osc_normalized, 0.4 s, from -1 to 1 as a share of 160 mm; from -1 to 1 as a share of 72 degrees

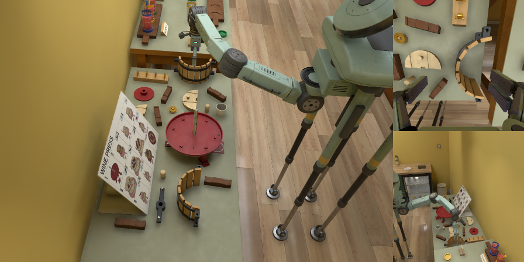R 720 -365 173, 0 0 -100, -1 -100 0, 119. Base. Camera 738 1049 1180, -3 -67 -74, -100 -3 6

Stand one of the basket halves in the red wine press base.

[-0.015, 0.022, 0.001, 0.000, -0.001, -0.007, -0.10, 0.002, 0.001, 0.000]
